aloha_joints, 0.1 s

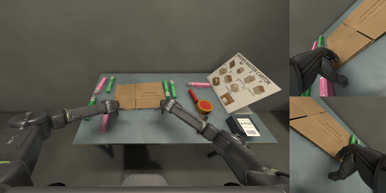R joints 35 26 -57 81 14 -59 54, 568 -127 44, -1 0 -100, 100 -1 -1, 55, tips 13 5 104, 18 73 105, 3 73 105, -10 74 102, -23 75 92. L joints 57 40 -94 85 24 -51 82, 560 197 42, -1 0 -100, -99 -12 1, 56, tips 12 -5 105, 18 -73 105, 3 -73 105, -10 -74 102, -23 -76 91. Torso joints 801. Base. Head 0 50. Camera 131 0 706, 64 0 -77, 0 -100 0
[0.992, 0.692, -1.635, 1.483, 0.412, -0.892, 1.430, 0.69, 0.012, -0.005, 0.105, 0.018, -0.073, 0.105, 0.003, -0.073, 0.105, -0.010, -0.074, 0.102, -0.023, -0.076, 0.091, 0.607, 0.449, -0.999, 1.418, 0.237, -1.037, 0.935, 0.68, 0.013, 0.005, 0.104, 0.018, 0.073, 0.105, 0.003, 0.073, 0.105, -0.010, 0.074, 0.102, -0.023, 0.075, 0.092, 0.801, 0.000, 0.000, 0.000, -0.001, 0.871]

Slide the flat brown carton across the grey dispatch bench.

[1.042, 0.556, -1.627, 1.197, 0.539, -0.786, 1.303, 0.68, 0.012, -0.005, 0.105, 0.018, -0.073, 0.105, 0.003, -0.074, 0.105, -0.010, -0.073, 0.102, -0.023, -0.075, 0.091, 0.745, 0.312, -0.994, 1.080, 0.318, -0.894, 0.800, 0.68, 0.013, 0.005, 0.104, 0.017, 0.074, 0.105, 0.003, 0.073, 0.106, -0.010, 0.074, 0.102, -0.023, 0.075, 0.092, 0.800, 0.000, 0.000, 0.000, -0.001, 0.871]
